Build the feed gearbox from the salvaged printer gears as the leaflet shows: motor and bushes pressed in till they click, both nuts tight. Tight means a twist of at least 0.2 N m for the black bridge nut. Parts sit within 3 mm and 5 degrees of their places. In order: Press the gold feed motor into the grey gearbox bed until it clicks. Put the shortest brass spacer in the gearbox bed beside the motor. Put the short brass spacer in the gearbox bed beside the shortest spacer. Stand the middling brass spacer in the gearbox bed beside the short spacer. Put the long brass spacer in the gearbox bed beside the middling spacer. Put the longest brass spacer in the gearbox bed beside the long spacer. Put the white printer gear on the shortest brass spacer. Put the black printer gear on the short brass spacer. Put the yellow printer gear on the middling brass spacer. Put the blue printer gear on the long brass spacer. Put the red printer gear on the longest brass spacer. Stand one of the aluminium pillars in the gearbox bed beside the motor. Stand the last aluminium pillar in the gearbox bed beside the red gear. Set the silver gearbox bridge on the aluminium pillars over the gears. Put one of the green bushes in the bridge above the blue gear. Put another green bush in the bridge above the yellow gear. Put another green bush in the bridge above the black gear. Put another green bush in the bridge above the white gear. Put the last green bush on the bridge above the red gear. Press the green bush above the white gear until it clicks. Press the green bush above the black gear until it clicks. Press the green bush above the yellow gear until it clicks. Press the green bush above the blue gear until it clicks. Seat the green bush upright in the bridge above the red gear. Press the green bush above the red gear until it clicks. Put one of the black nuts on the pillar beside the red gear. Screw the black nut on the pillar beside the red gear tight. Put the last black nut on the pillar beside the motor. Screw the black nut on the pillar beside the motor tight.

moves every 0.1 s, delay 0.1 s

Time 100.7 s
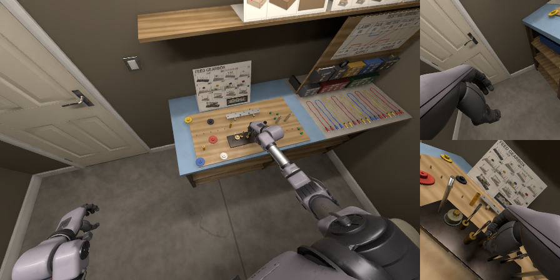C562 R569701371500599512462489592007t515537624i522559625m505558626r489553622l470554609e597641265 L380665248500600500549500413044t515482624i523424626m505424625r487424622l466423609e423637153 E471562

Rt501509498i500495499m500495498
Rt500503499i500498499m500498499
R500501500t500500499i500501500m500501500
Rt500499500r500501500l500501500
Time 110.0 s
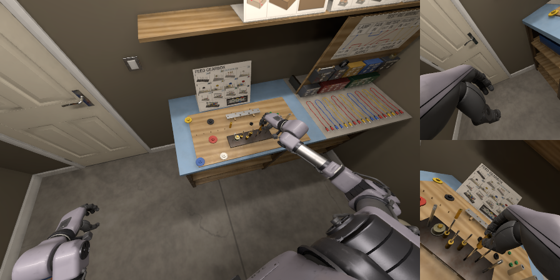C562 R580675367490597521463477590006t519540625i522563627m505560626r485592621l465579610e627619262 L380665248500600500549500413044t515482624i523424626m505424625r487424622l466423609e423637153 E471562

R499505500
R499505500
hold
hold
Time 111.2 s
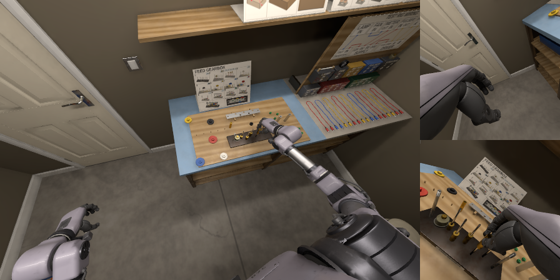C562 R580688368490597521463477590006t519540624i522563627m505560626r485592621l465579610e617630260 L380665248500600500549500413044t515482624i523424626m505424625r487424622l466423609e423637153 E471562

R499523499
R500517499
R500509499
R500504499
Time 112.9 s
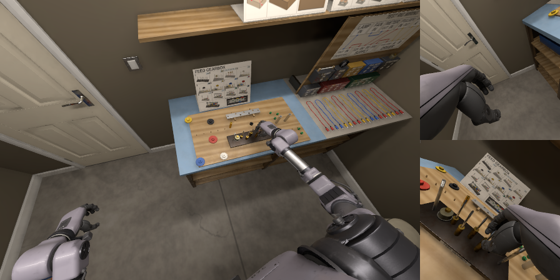C562 R579692367490597521463477590018t518534625i522568626m505566626r485598622l464584610e614632259 L380665248500600500549500413044t515482624i523424626m505424625r487424622l466423609e423637153 E471562

R480464511498502500500t498487500i501508499m500509500r500505500l498509497
R465477518497503500500t499491500
R455490523496504499500m500501500l499504499
R452498526496504498500l500501500
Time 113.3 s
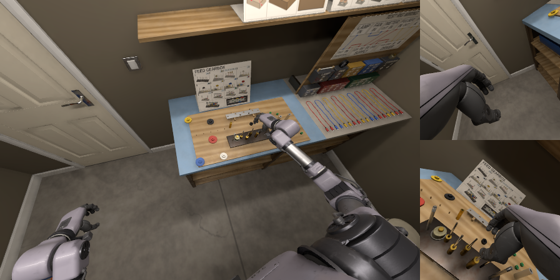C562 R572678371491598519465479591043t516519625i523576625m505578625r484606622l462594607e614631264 L380666248500600500549500413044t515482624i523424626m505424625r487424622l466423609e423637153 E471562

R453507525496504498500m500499500
R453514524496505498500
R453519524496505498500l500499501
R454520524497504498500l500498501
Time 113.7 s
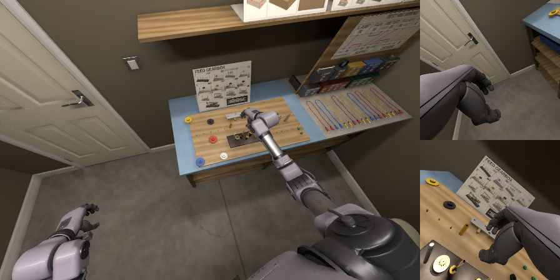C562 R553680381494599513471486595045t515517625i523577625m505577625r484606621l462595607e586641274 L380665248499600500549500413044t515482624i523424626m505424625r487424622l466423609e423637153 E471562

R464516519498503498500r500499500
R474513513499502498500r500498500l500498501
R487508506r500497500l501497501
R496503502r500497500
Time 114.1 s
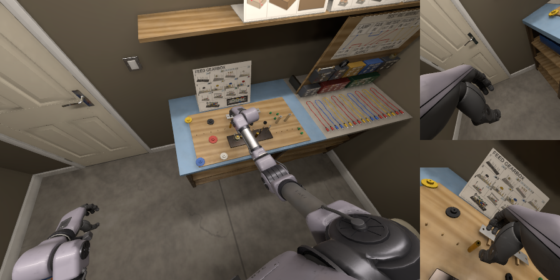C562 R538687389497600509475490596045t515517625i523577625m505577625r484605622l462593608e564640282 L380665248499600500549500413044t515482624i523424626m505424625r487424622l466423609e423637153 E471562

Rr500497500l501498501
Rr500497500l500498501
Rl501497501
Rr500497500
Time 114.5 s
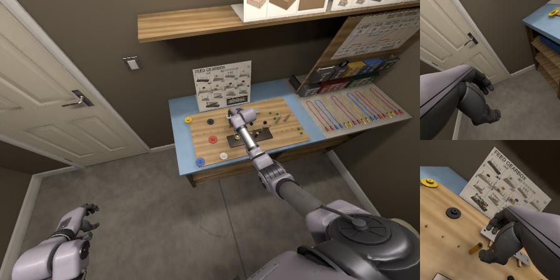C562 R536688390497599510475490596045t515517625i523577625m505577625r484601621l463590609e562639283 L380665248500600500549500413044t515482624i523424626m505424625r487424622l466423609e423637153 E471562

R500507501t500501500i500497500m500497500r500497500l500498500
R500518502499501500500t500503500i500496500m500495500r501494500l501496500
R500525502i500496500r501494500l501496500
R500524502t500503500i500496500m500495500r501494500l501496500
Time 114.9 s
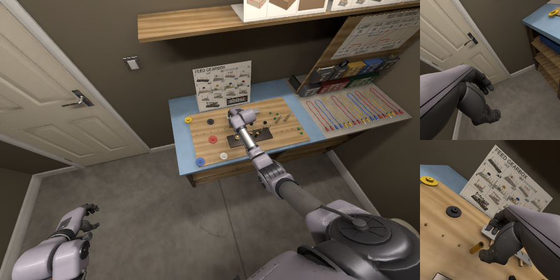C562 R537691390498600509476490597042t515518625i523575625m505575625r485597621l464586609e561639283 L380665248500600500549500413044t515482624i523424626m505424625r487424622l466423609e423637153 E471562

R500518501t500503500i500496500m500495500r501494500l501496500
R499512501t500503500i500496500m500495500r501494500l501496500
R499508500t500503500i500496500m500495500r501494500l501496500
R500504500t500504500i500496500m500495500r500495500l501496500
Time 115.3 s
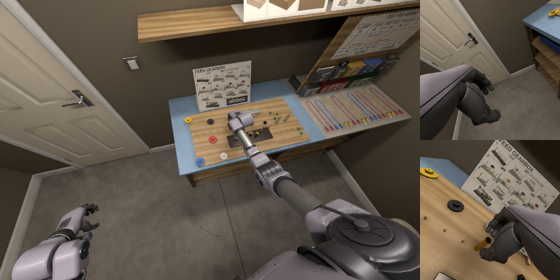C562 R537699391498600509476491597033t515521625i523570625m505569625r485589621l465580610e559638285 L380665248500600500549500413044t515482624i523424626m505424625r487424622l466423609e423637153 E471562

R500502500i500496500m500495500r500495500l501496500
Rt499504500i500496500m500495500r500495500l501496500
Rt499504500i500496500m500495500r500495500l501496500
Rt500505500i500496500m500495500r500495500l501496500
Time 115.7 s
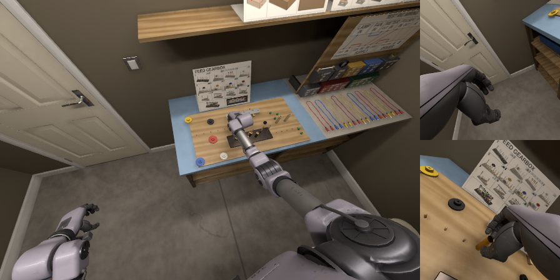C562 R536700391498600509476491597024t515525625i522566625m505563625r486583621l466575610e558638285 L380665248500600500549500413044t515482624i523424626m505424625r487424622l466423609e423637153 E471562

Rt500505500i500496500m500495500r500495500l501496500
Rt500505500i500496500m500495500r500495500l501496500
Rt500504500i500496500m500495500r500495500l501495500
Rt500500499i500496500m500499500r500495500l501495500
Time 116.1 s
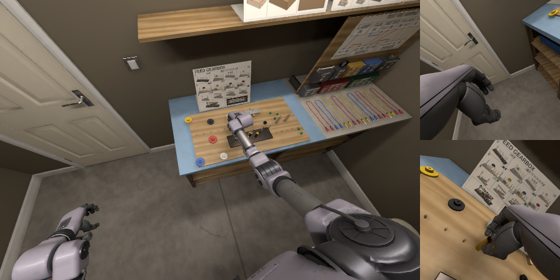C562 R536700391498600509476491597013t515531625i522561625m505557625r487577621l467570610e558638285 L380665248500600500549500413044t515482624i523424626m505424625r487424622l466423609e423637153 E471562

Ri500496500r500495500l501495500
Ri500496500r500495500l501494500
Ri500495500r500495500l501494500
R501494500t500502500i500499500m500499500r500495500l501494500
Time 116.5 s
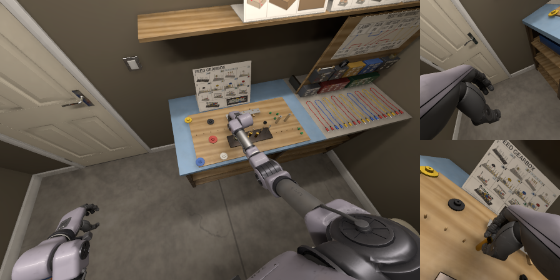C562 R536700391498600509476491597011t515530624i521557625m505556626r487571621l468564610e558638285 L380665248500600500549500413044t515482624i523424626m505424625r487424622l466423609e423637153 E471562

R502482500t501508498i500497498m500497498r501493500l502492500
R511473498t501510498i500497498r501491500l502492500
R524471493t501507499m500496499r501489500
R536473489t500504499i500498500m500498500r501489500
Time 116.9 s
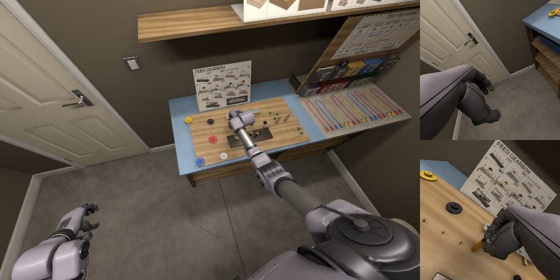C562 R538694391497600509476490597003t516536623i521553624m505554624r488563622l470555610e562639284 L380665248500600500549500413044t515482624i523424626m505424625r487424622l466423609e423637153 E471562

R542474487t499495502i500503501m500501501r500499500
R543475488499500501500t499498502i500500502m500499501r500499500
R545475487498500501500t499500502i500499501m500498501r500498500
R545475487t500504500i500496500r500495500
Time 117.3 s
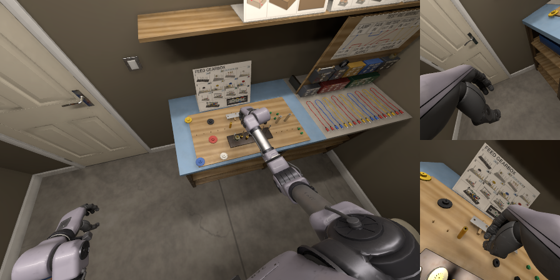C562 R554683386497600509476491597003t515535624i521554625m505553625r488556622l471552610e580640279 L380665248500600500549500413044t515482624i523424626m505424625r487424622l466423609e423637153 E471562

R545476487t500506500r500495500
R545478487499499500500t500506500i500499500
R544483488t500501500m500499500
R539492489t501508497i500495498m500498499
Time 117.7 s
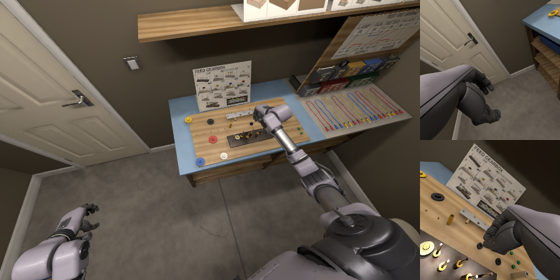C562 R573673380497600508476492597000t515540625i521551625m505551625r489551622l471552610e604632275 L380665248500600500549500413044t515482624i523424626m505424625r487424622l466423609e423637153 E471562

R532502490499500501500t502512495i499492497m500496498
R520507494t502518493i499490496m500495497
Rt501509497i500495498m500498499
Rt501502499i500497499m500499500
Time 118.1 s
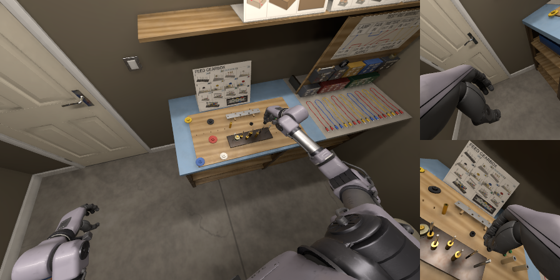C562 R586672376496600507475493597000t515542624i521551625m505550625r489551622l471552610e619622272 L380665248500600500549500413044t515482624i523424626m505424625r487424622l466423609e423637153 E471562

R500500500
Ri500497499m500499500
R494501501t500501500i500500499m500502500r500503500l500502500
R483503504t500491501i501511502m500511501r499510501l498509501
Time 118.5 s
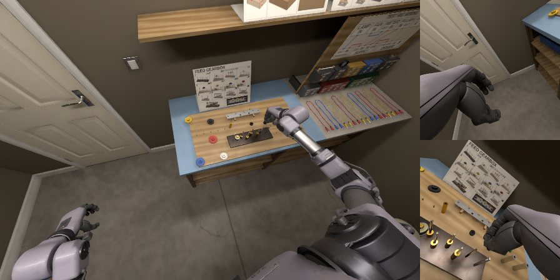C562 R586672376496600507475493597000t515541624i521551625m505550625r489551622l471552610e620621272 L380665248500600500549500413044t515482624i523424626m505424625r487424622l466423609e423637153 E471562

R469506508t500480501i502519502m500520502r498521501l496519500
R459508511500500499500t500478500i502520500m500520500r498523500l495522500
R452510512501500499500i502516499m500516499r499516499
R450511512m500509499l498508499
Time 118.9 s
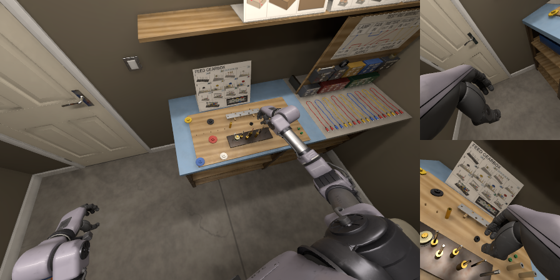C562 R576674379497600507476493597027t515525625i522567627m505567627r487569623l467569610e607631274 L380665248500600500549500413044t515482624i523424626m505424625r487424622l466423609e423637153 E471562

R452514512
R454516512501500499500m500502500
R454519511
R453520511
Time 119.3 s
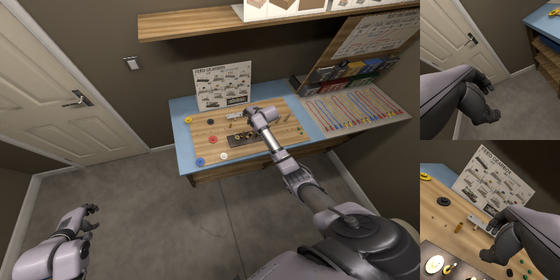C562 R556680384497600508475492597043t515518624i523576626m505576626r487576622l466577609e583639278 L380665248499600500549500413044t515482624i523424626m505424625r487424622l466423609e423637153 E471562

R459517511
R469513508
R481508504501500499500
R492504502
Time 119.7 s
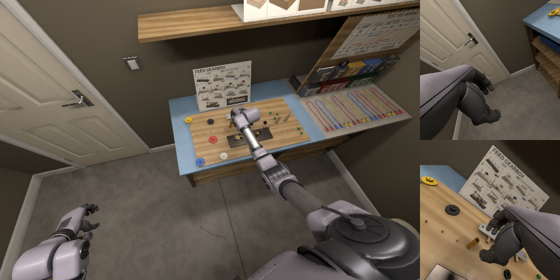C562 R539687388498600508475492597043t514518624i523576626m505576625r487576622l466577609e565640282 L380665248499600500549500413044t515482624i523424626m505424625r487424622l466423609e423637153 E471562

hold
hold
R500499500
hold
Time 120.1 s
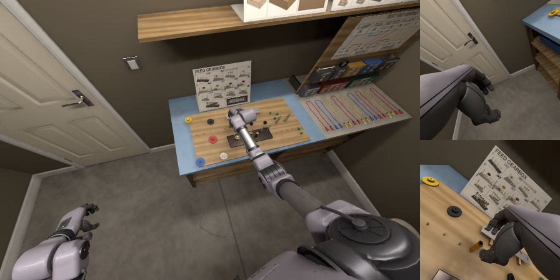C562 R537688389498600509475491596043t514518624i523576626m505576625r487576622l466577609e562640282 L380665248500600500549500413044t515482624i523424626m505424625r487424622l466423609e423637153 E471562

R500502500t501502501i500497500m500498500r500498500l500498500
R500512502501500501500t501505501i499494500m500495500r500495500l501495500
R499522504t500505500i499493500m500495500l501494500
R499525504t500506500i499493500m500495500r500495500l501495500
R499521503t500506500i499493500m500495500r500495500l501495500
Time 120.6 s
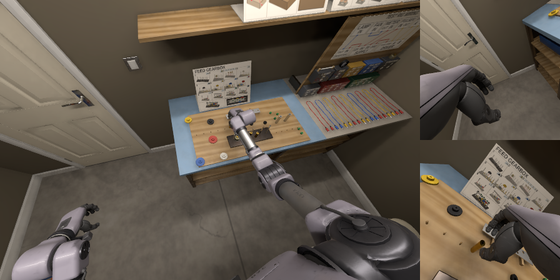C562 R537693390497600509475490596035t515521625i523571626m505572625r487572622l467573609e561639283 L380665248500600500549500413044t515482624i523424626m505424625r487424622l466423609e423637153 E471562

R499515502t500505500i499493500m500495500r500495500l501495500
R499510501t500505500i499493500m500495500r500495500l501495500
R500506501t500506500i499493500m500495500r500495500l501495500
Ri499493500m500495500r500495500l501496500
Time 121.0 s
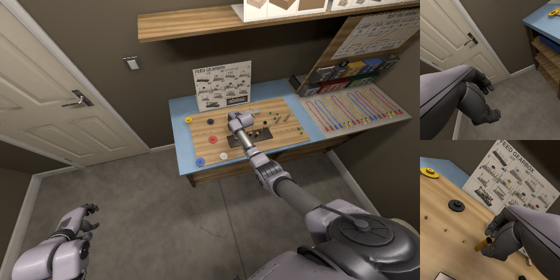C562 R536699391497600509475490596022t515527625i522563626m505566625r487566622l468567609e559638285 L380665248500600500549500413044t515482624i523424626m505424625r487424622l466423609e423637153 E471562

Rt500506500i499492500m500495500r500495500l501496500
R500500500t500506500i499492499m500495500r500495500l501496500
Rt500501500i500497499m500494500r500495500l501496500
Rt500499499m500497500r500495500l501495500
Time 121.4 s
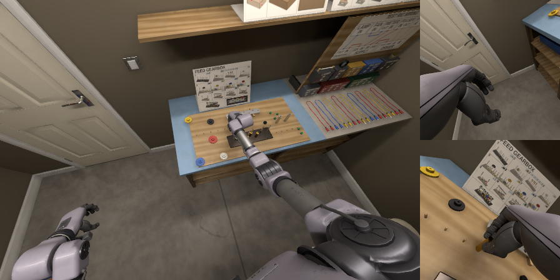C562 R536700391497600510475490596009t515533625i521554626m505560626r488560622l469562609e559638285 L380665248500600500549500413044t515482624i523424626m505424625r487424622l466423609e423637153 E471562

Rt501510497i500495499m500498499r501493500l501493500
Rt501519494i499490497m500498498r501492500l502492500
R500498500t501514496i499492497
R501488499m500494497
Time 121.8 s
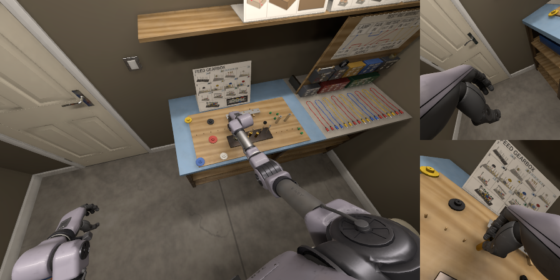C562 R536700391497600510475490596004t515537624i521551626m505560626r489553622l470554609e559638285 L380665248500600500549500413044t515482624i523424626m505424625r487424622l466423609e423637153 E471562

R504477499t501511496i500495498
R516471496t502511496i499492497m500497499r500501500l500501500
R529471492500500499500t502509497i499493497
R540473488499500498500t502511496i499492496
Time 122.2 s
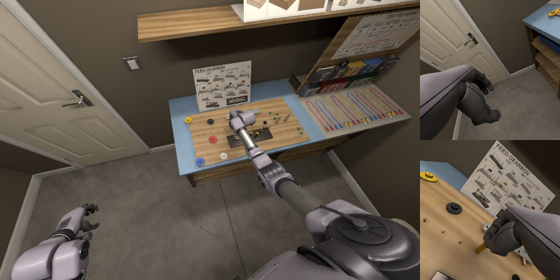C562 R539692390497599510476490596000t514542622i521550625m505555623r489550622l471551609e563639283 L380665248500600500549500413044t515482624i523424626m505424625r487424622l466423609e423637153 E471562

R542475487499500498500t501498502i500501500m500500502
R544475487t501500502m500498502
R543476487499500498500m500497501
R544475487t501501500i500499500m500499500
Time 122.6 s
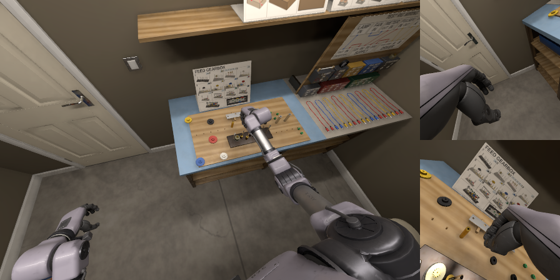C562 R555682385500600510475491597000t515540624i521552625m505555625r489551622l471552609e581640278 L380665248500600500549500413044t515482624i523424626m505424625r487424622l466423609e423637153 E471562

R543476488500500498500t501510497i499493498m500497499
R530485491t502518493i499488496m500496498
hold
Rt502508497i499494497m500498499
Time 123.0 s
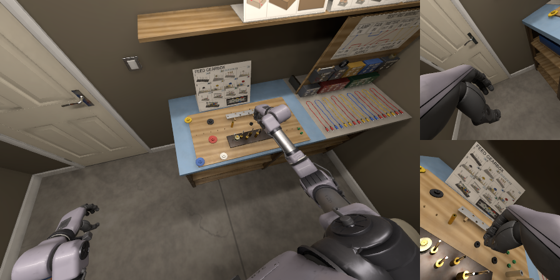C562 R572673380503599510475491596000t514543624i521552626m505552625r489551622l471552609e601634274 L381666248500600500549500413044t515482624i523424626m505424625r487424622l466423609e423637153 E471562

Rt502502500i500497499m500499500
Rt501501499
R498501501t501501499i500498499m500500499
R490505503t500494500i500505500m500506500r499507501l499507501
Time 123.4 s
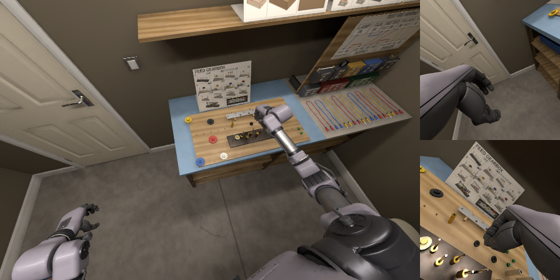C562 R572673380503600509475492597000t514543624i521552626m505552625r489551622l471552609e602634274 L380665248500600500549500413044t515482624i523424626m505424625r487424622l466423609e423637153 E471562

R481509506500500501500t500483501i502517502m500518502r499515501l496518501
R471513510t500476500i502523500m500521500r498520500l496521500
R466516512500500502500t500480500i502520499m500516500r499514499
R462518513t501489500i501510498m500510499r499510499l498508499
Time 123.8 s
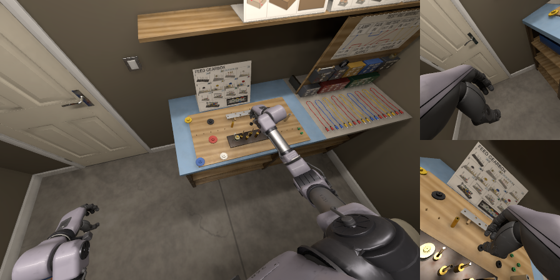C562 R565676382502600509475492597022t514529625i522566627m505566626r488564623l468567610e593637276 L380665248500600500549500413044t515482624i523424626m505424625r487424622l466423609e423637153 E471562

R464518512500500501500r499507499l499505499
R462518513500500501500
R464517512501500502500r500503500
R471513510
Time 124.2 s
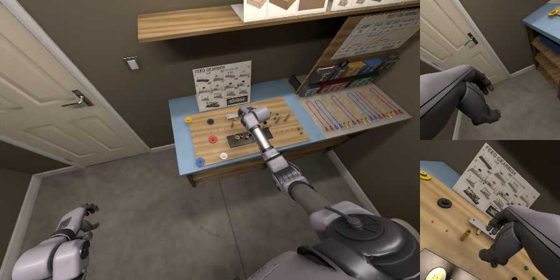C562 R550684388499600509475492597043t515518625i523576625m505576625r487575621l466576609e574640281 L380665248499600500549500413044t515482624i523424626m505424625r487424622l466423609e423637153 E471562

R480510506
R489504504500500500500
R497502501
hold
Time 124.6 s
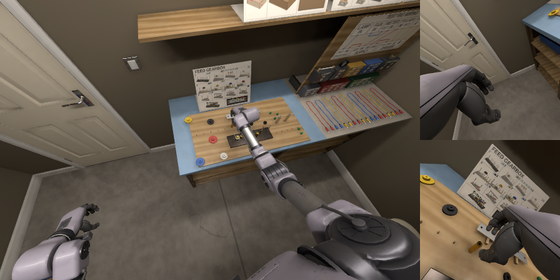C562 R540688390498600509475491596043t515518625i523576625m505576625r487576622l466577609e565639284 L380665248500600500549500413044t515482624i523424626m505424625r487424622l466423609e423637153 E471562

hold
hold
R500501500t500501500l500498500
R500511501t500505500i500497500m500496500r500496500l501495500
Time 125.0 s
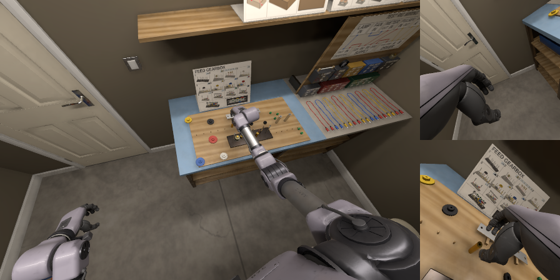C562 R541688391498600509475491596043t515518625i523576625m505576625r487576622l466577609e565639284 L380665248500600500549500413044t515482624i523424626m505424625r487424622l466423609e423637153 E471562

R499522502500500501500t500506500i500495500m500495500r500495500l501494500
R498525503t500506500m500495500r500495500l501494500
R499522502i500496500m500495500r500495500
R499515502t500503499i500499500m500499500
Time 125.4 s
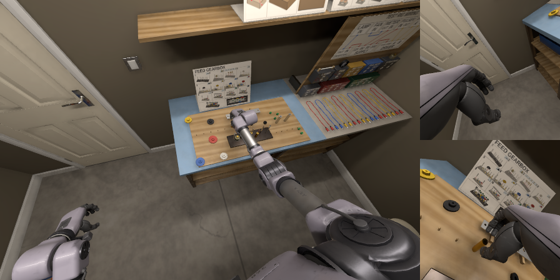C562 R540696392497600509476491597033t515524625i523571625m505571625r487571622l467570609e563638285 L380665248500600500549500413044t515482624i523424626m505424625r487424622l466423609e423637153 E471562

R500510501t500508498i500496499m500498499
R500505501t500501500i500498500m500499500
R500503500t500503500
Rt500506499i500497500m500497500
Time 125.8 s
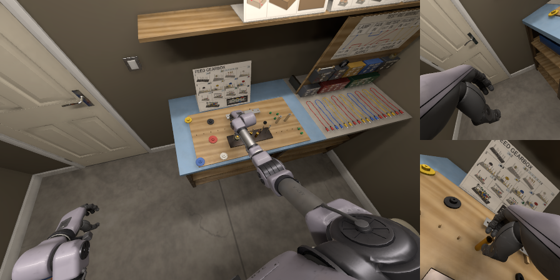C562 R540700392497600509475491596025t515528624i522568625m505569625r487569622l467569609e561637286 L380665248500600500549500413044t515482624i523424626m505424625r487424622l466423609e423637153 E471562

Rt500499500i500501500m500501500
Rt500496500i500501500m500500501
Rt500494501m500501500
Rt500499501i500499500m500499500r500498500l500499500
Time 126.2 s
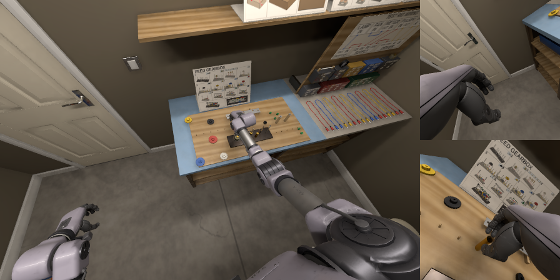C562 R540700392497600509476490596026t515527624i522568625m505569626r487569622l467569609e561637286 L380665248500600500549500413044t515482624i523424626m505424625r487424622l466423609e423637153 E471562

Rt500503501i500496501m500495500r500495500l501495500
Rt500504500i500496500m500495500
R500501500t500505500i500495500m500495500r500495500
Rt500505500i499494500m500495500r500495500l501496500
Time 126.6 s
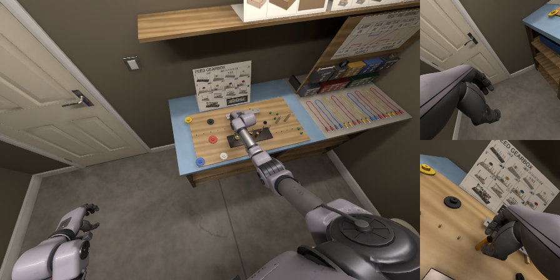C562 R540700392497600509476490596020t515529625i522565625m505564625r488564622l468565609e561637286 L380665248500600500549500413044t515482624i523424626m505424625r487424622l466423609e423637153 E471562

Rm500495500r500495500l501496500
Rt500505500i499495500m500495500r500495500
Rt500505500i499494500m500495500r500495500l501496500
Rt500501500i499493500m500495500r500495500
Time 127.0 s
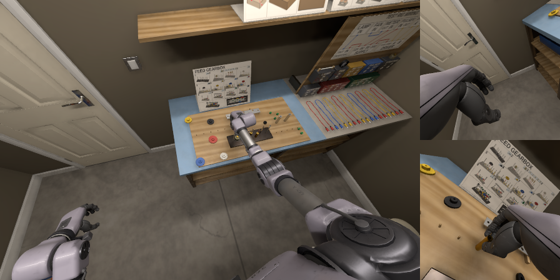C562 R540700392497600509476490596011t515533625i522560626m505559626r488558622l469561609e561637286 L380665248500600500549500413044t515482624i523424626m505424625r487424622l466423609e423637153 E471562

Rt500505498i500497499m500499499r500495500l501494500
Rt501512496i500496497m500499498l501495500
Rt502518494i500495497m500498498
Ri499493497
